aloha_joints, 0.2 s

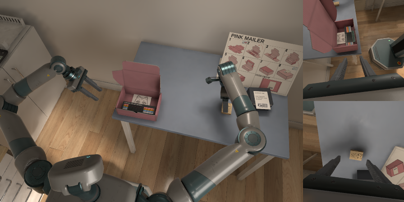R joints 104 47 -99 74 -94 100 -65, 694 -470 103, -1 -24 -97, 100 -1 -1, 105. L joints 84 58 -67 109 -67 81 -37, 559 219 140, 2 -56 -83, -100 -3 0, 50. Torso joints 507. Base. Camera -22 -260 1207, 49 15 -86, 24 -97 -3
[1.466, 1.017, -1.162, 1.895, -1.161, 1.407, -0.640, 0.39, 1.809, 0.820, -1.727, 1.292, -1.634, 1.746, -1.126, 0.82, 0.507, 0.000, 0.000, 0.000]

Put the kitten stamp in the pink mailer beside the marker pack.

[1.465, 1.018, -1.162, 1.895, -1.161, 1.406, -0.641, 0.39, 1.774, 0.833, -1.755, 1.263, -1.675, 1.686, -1.158, 0.82, 0.507, 0.000, 0.000, 0.000]
